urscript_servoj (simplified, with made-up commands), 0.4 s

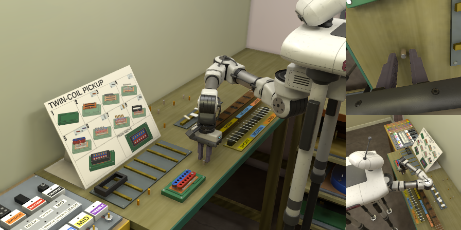R joints 26 93 -88 140 -87 89 24, 462 217 33, 0 0 -100, 100 0 0, 21. Torso joints 663. Base. Camera -175 1440 910, 48 -75 -45, -83 -55 3
servoj([0.4505, 1.6206, -1.5418, 2.4461, -1.5133, 1.5509, 0.4243])
rq_move(207)
set_torso([0.663])
set_base([0.000, 0.000, 0.0000])

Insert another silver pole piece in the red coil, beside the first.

servoj([0.4513, 1.6187, -1.5484, 2.4471, -1.5193, 1.5474, 0.4243])
rq_move(255)
set_base([0.000, 0.000, -0.0001])
